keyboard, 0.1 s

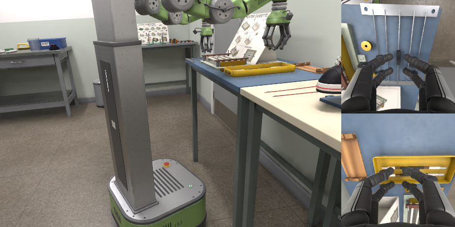R 461 120 1105, 1 100 0, -98 1 -18, 17, tips 18 -16 146, 18 17 146, -18 16 147, -18 -16 147. L 231 177 1657, 0 100 0, -18 0 98, 22, tips 18 19 147, 18 -19 146, -18 -19 146, -18 19 147. Base. Camera 1055, -2 35 94, 100 6 0

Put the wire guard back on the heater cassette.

R> x1 L> f11
